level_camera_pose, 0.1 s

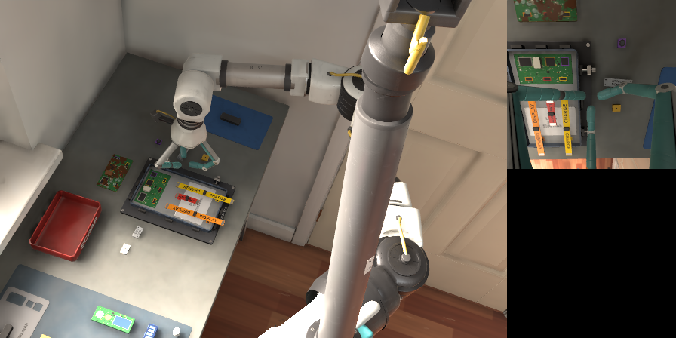R -33 1243 818, -6 100 3, 75 2 66, 23, tips 0 -18 167, 15 9 167, -16 8 168. Camera 2037, 10 83 55, 99 -11 0
R492811454494600503575502566023t500500500i500500500m500500500

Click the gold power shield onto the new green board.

R502811462498600500589501545023i501500500
